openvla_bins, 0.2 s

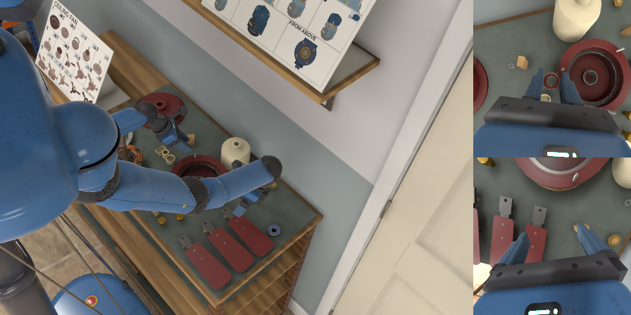R 24 143 1681, -33 50 80, 40 -70 60, 94. L -180 -47 1804, 49 43 76, 24 77 -59, 34. Base. Camera 2284, 6 -63 -78

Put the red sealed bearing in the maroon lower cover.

128 128 128 128 128 128 255 143 150 109 126 144 151 1 128 128 128
